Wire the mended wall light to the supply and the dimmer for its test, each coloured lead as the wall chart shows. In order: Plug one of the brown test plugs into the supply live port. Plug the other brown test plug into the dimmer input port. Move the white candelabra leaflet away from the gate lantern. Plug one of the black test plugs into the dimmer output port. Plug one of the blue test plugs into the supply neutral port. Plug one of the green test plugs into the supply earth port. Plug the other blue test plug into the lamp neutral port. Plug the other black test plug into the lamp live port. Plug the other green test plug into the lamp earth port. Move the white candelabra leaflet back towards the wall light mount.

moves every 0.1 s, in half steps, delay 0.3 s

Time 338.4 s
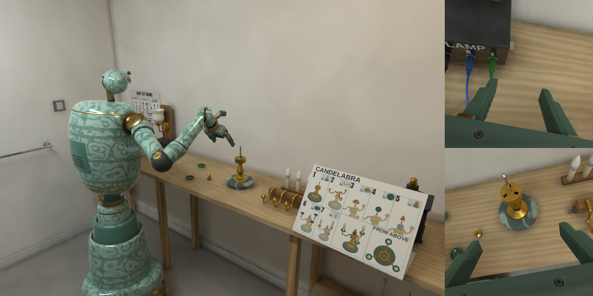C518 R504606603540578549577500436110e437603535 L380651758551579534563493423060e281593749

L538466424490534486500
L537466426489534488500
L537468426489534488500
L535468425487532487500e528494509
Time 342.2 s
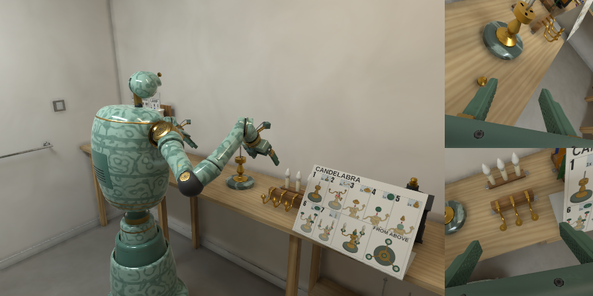C518 R549605535546578543568500427110e473603479 L463628654568559458478462410060e359591713

B499441484
B499442484
B499442484
B498441484
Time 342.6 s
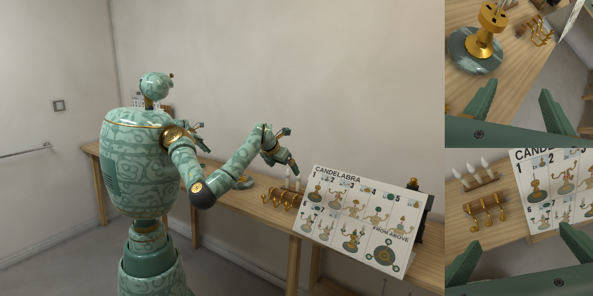C518 R563605509548578541565500424110e485603457 L483628632566559455474462411060e381591696

B498443484
B499445485
B499446486
B499447486
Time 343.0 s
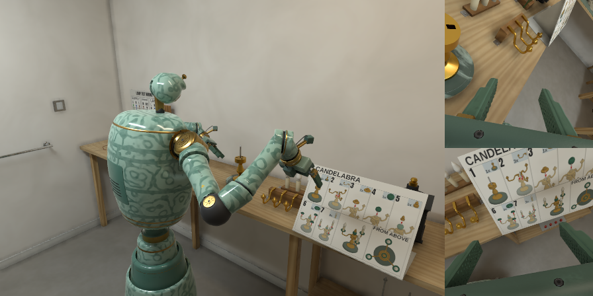C518 R576606482550578538561500421110e495603434 L502628609564560452469462413060e403591678

B499449486
B499451486
B499454487
B500456488
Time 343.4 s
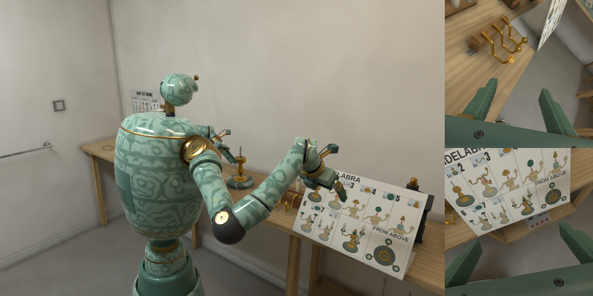C518 R587606458551578536558500418110e504603413 L518628588562559449466462414060e422591660

B500458489
B499462490
B499465490
B499467491
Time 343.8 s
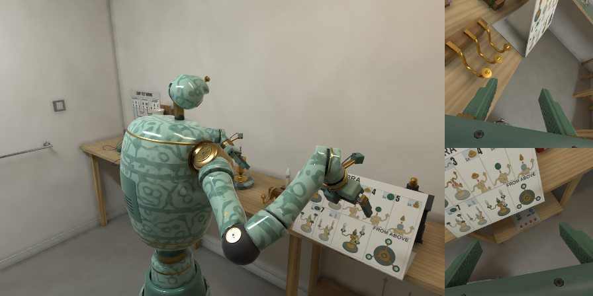C518 R595605436553578534555500416110e511603394 L531628569560559447463462415060e439591644

B500472492
B500475493
B500478494
B500482495
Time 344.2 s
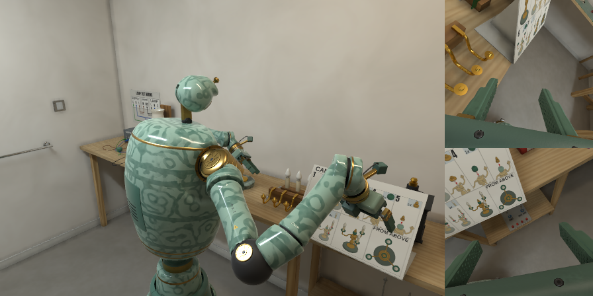C518 R601606420553578533552500415110e516603379 L540628554559560445460462416060e451591631

B500486496
B500490498
B500493499
hold
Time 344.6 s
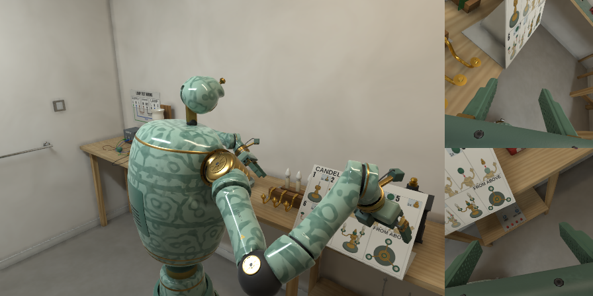C518 R604606410554578532551500414110e518603370 L546628545558560444459462417060e458591624

hold
hold
L520496499496508499500
L544492495493518500500
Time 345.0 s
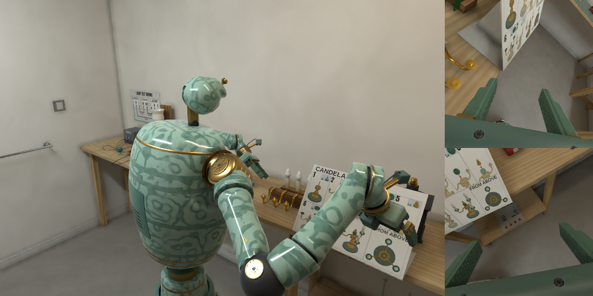C518 R605606408554578532551500414110e519603367 L547628542557560444459462417060e460591621

L567488494488524500500
L578486494486526500500
L584490493484528502500
L583492490487526501500
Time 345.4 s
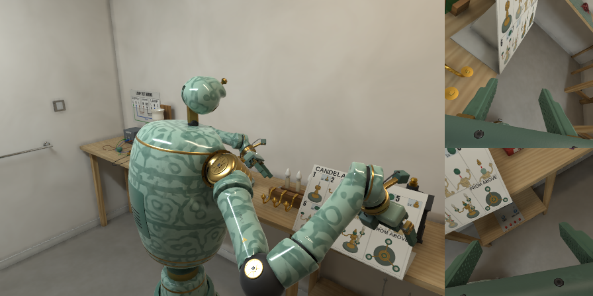C518 R605606408554578532551500414110e519603367 L553627542552558437452459422060e464591620

L574502486490518501500
L557510490494510501500
L532508495497504501500
hold
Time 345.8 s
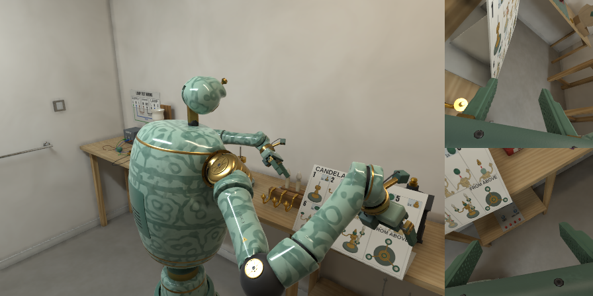C518 R605606408554578532551500414110e519603367 L570626541538551423439451438060e480597612

L500500500
hold
hold
hold
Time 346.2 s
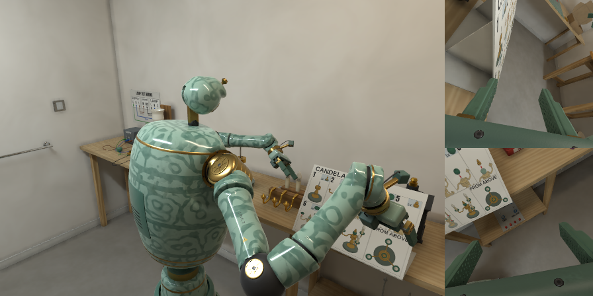C518 R605606408554578532551500414110e519603367 L576627539535550421437450441060e488600607

L523520505500498500490
L544540505
L555554489500498500500
L554556469
L547554450
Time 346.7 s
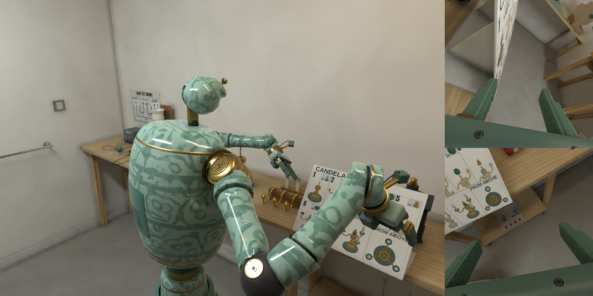C518 R605605408554578532551500414110e519603367 L578629540536550421437450440054e489601606

L540548440501498498480
L532542440e533514450
L524532449500498500500
L514518471
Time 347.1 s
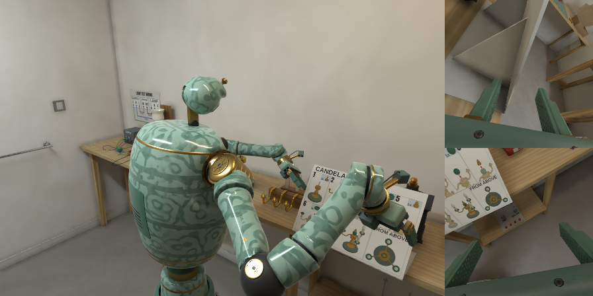C518 R605606408554578532551500414110e519603367 L589640534536549421438450440050e499607595

hold
L500500500
L499500502500498500470
hold
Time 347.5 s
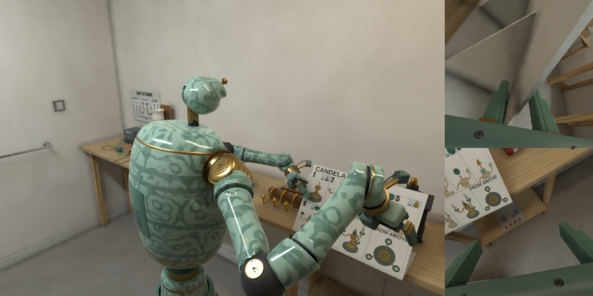C518 R605606408554578532551500414110e519603367 L594647524536549421438450440030e504609586

hold
hold
hold
hold
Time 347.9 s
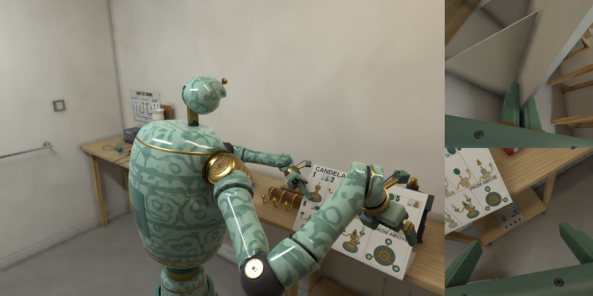C518 R605606408554578532551500414110e519603367 L594647524537549421438450439003e504610586

L498478499
L496452499
L488424500500502500500
L478408500498504496500
L465404503496506495500
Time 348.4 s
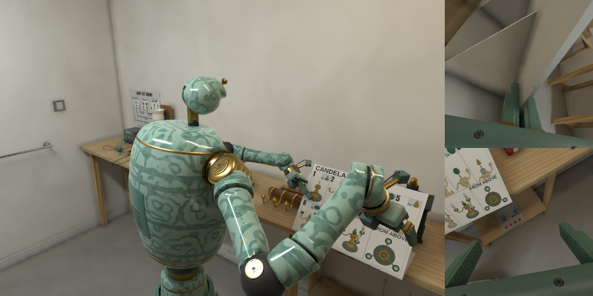C518 R605606408554578532551500414110e519603367 L594645524537551422439450439003e504609586

L451410506496508495500e473460549
L436422510496508495500e462464554
L425432513495508497500e454472556
L417444517495510497500e445480555
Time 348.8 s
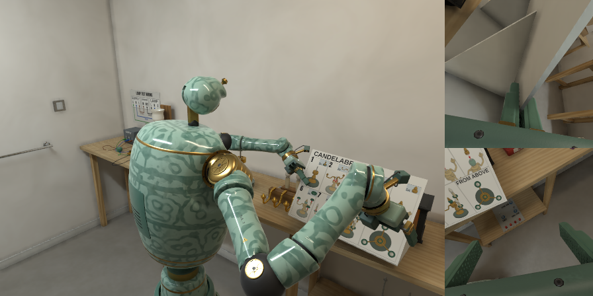C518 R605606408554578532551500414110e519603367 L589628525534552422438450440003e503600593

L410454520497510498500
L408462523497510498500
L406472527497510498500
L405476528498510496500
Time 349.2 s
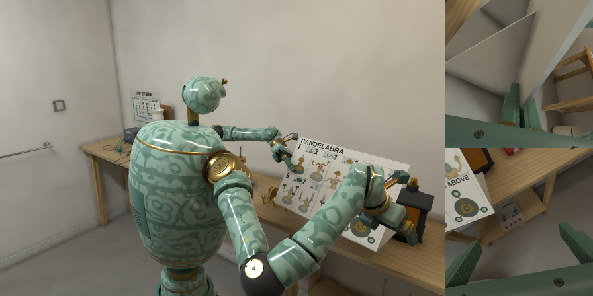C518 R605606408554578532551500414110e519603367 L573615528530551419434450444003e494592605

L404482530498508496500
L404486530497508498500
L404490533497508498500
L404492533497508498500
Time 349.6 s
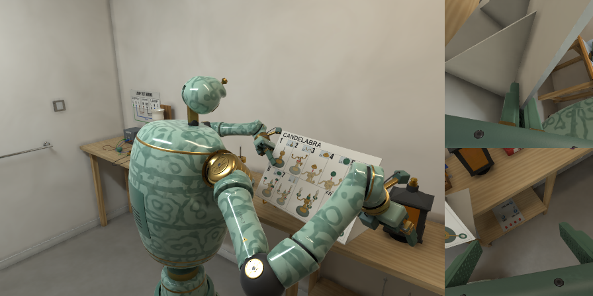C518 R605606408554578532551500414110e519603367 L553610534525551418430450448003e480590614

L409494533497508498500e409494522
L417496532497506498500
L432498527498504499500
L458498516
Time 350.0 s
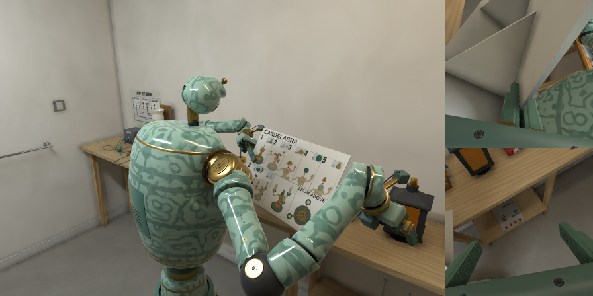C518 R605606408554578532551500414110e519603367 L533608540520551416428450453003e462589621

L487496506497502498500
L500498500
hold
hold
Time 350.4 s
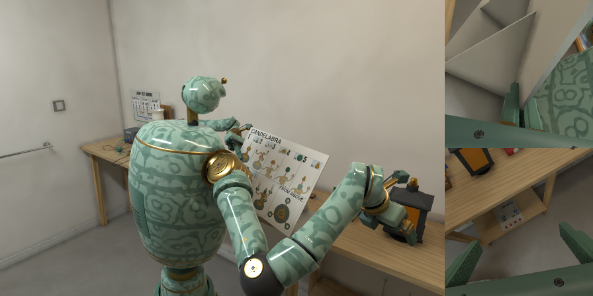C518 R605605408554578532551500414110e519603367 L521608545517551416427450454003e448587623

L498496499495500497500 B500502500
L500496500 B500505501
B500508502
B499512503
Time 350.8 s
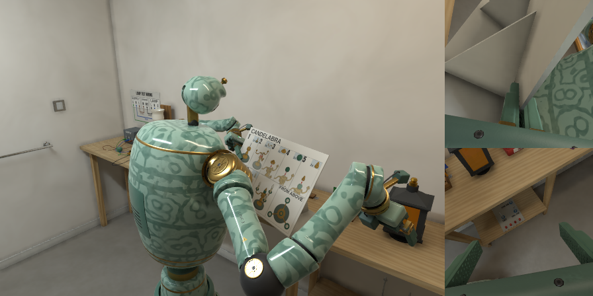C518 R605606408554578532551500414110e519603367 L522608545517551415426450455003e448588623

B499517503
B499521504
B499524505
B499527506
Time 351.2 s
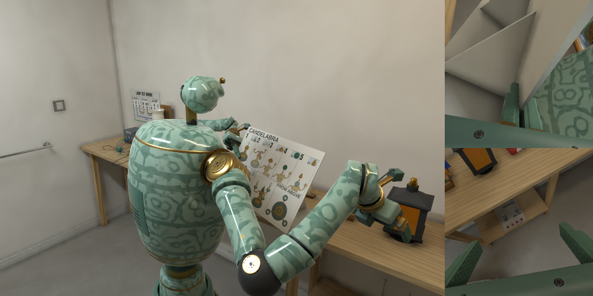C518 R603606412554578532551500414110e518603370 L519608548518550415426450455003e445588625

B499530506
B499534506
B499537507
L497498501495500497500 B498540508
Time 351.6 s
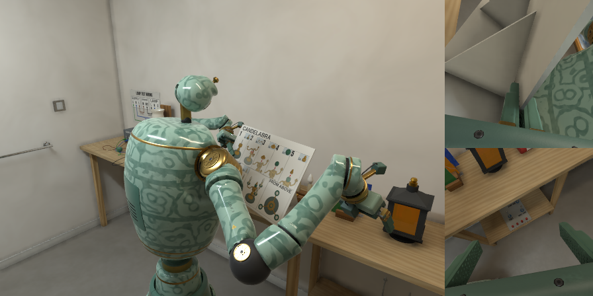C518 R599606423553578533552500415110e514603380 L513608558519550416427450454003e438588634

B498544509
L497496501 B498546509
B498549510
B498551511
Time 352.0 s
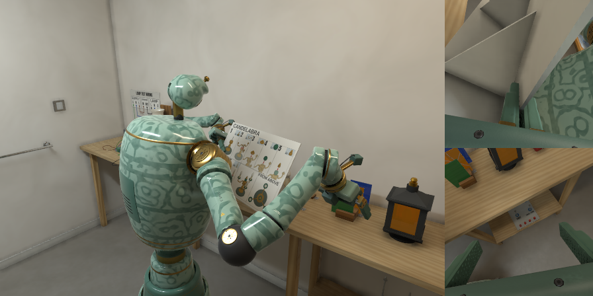C518 R591606439553578534554500416110e508603393 L502608573521549416428450453003e426588646

B497553511
B497556511
B497558511
B497559512
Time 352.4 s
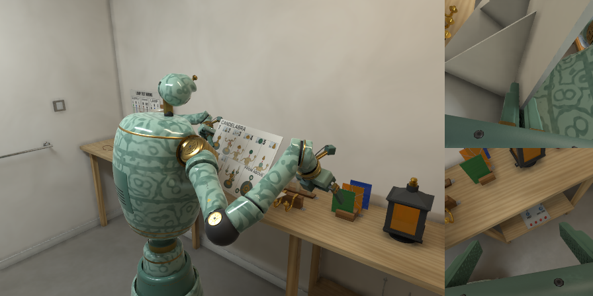C518 R581606461552578536557500418110e500603412 L488608591524549416429450450003e410588662

L500498500 B497560512
B498563513
B497563513
B497565513
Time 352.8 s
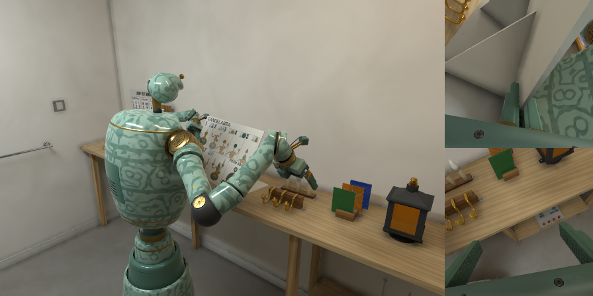C518 R568606485550578537560500420110e489603433 L471608613526549417431450448003e391588680

B497566513
B497565513
B497565513
B497566513
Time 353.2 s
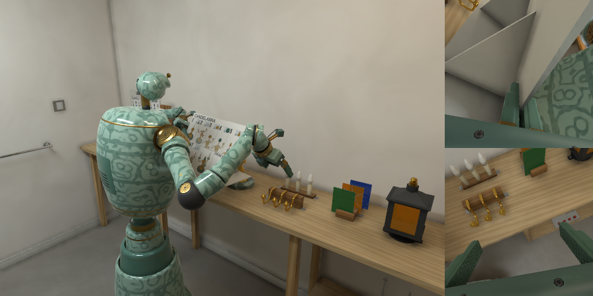C518 R553606512549578539563500422110e476603457 L451608636530549418433450446003e369588700

B497565513
B497565513
B497565513
B497564513
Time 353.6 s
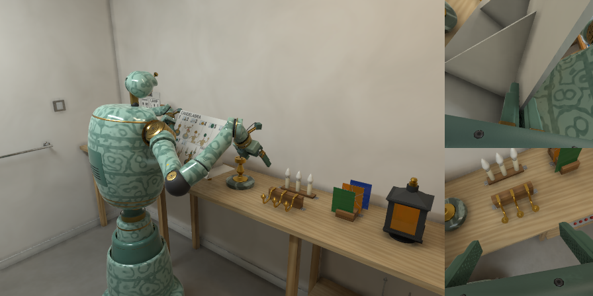C518 R537606539547578541565500424110e462603480 L430608658533549419435450443003e345588719

B497563513
B497561513
B497559512
B497559512
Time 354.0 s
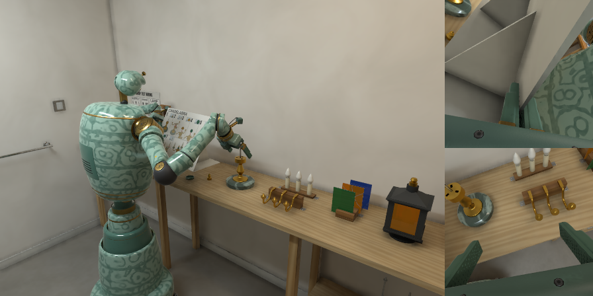C518 R520606564546578543568500427110e447603503 L408608680536549421437450441003e321588737

B497557511
B498554511
B498552510
B498549510
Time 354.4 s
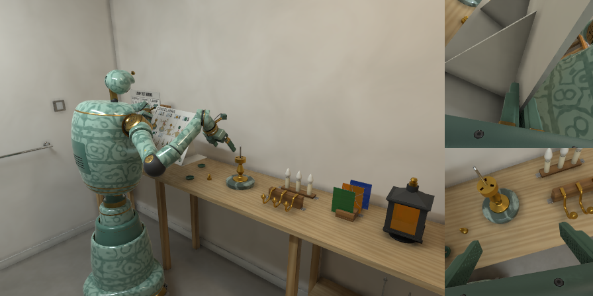C518 R503606587544578545571500429110e432603524 L388608698539549422439450438003e298588753

B498547510
B498545509
B498542508
B498538508
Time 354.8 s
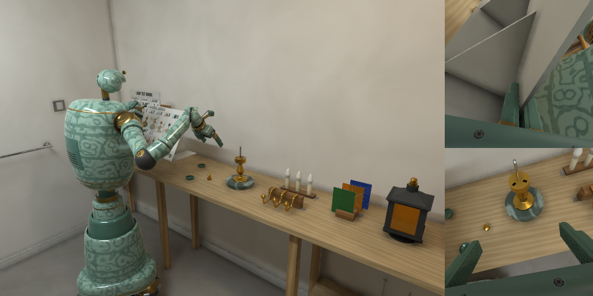C518 R488606606543578546573500432110e419603541 L369608714541549423441450437003e278588766

B498535507
B499532506
B499528506
B499525505
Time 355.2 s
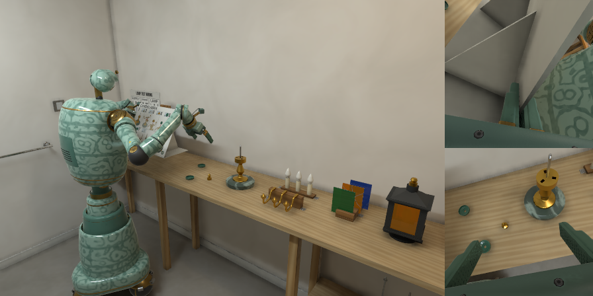C518 R476606621542578547575500433110e408603555 L354608726543549424443450435003e261588776

B499521504
B499518504
B499514503
B500510502
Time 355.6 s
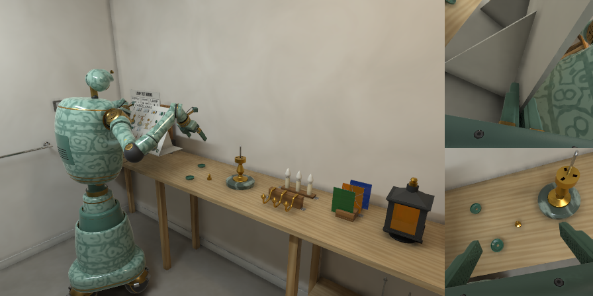C518 R467606631541578547576500435110e400603564 L344608734544549425444450434003e250588783

B500506501
hold
hold
hold
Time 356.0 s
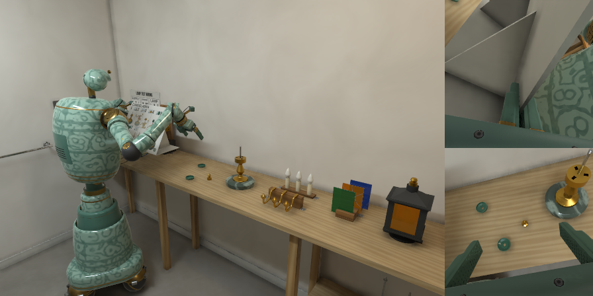C518 R463605636541578548576500435110e396603569 L339608738545549425444450434003e244588787

hold
hold
L517512497
L539528492
L559542491
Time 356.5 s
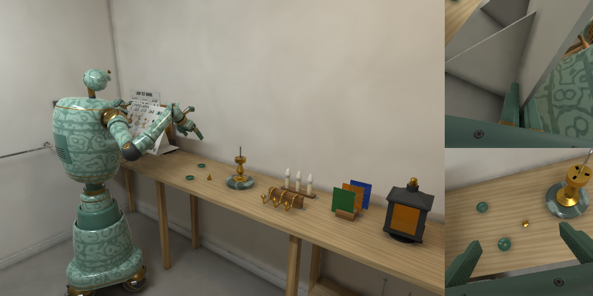C518 R463606636541578548576500435110e395603570 L339608738544549425444450434003e243588787

L569550490
L567560489
L563566489
L554574490
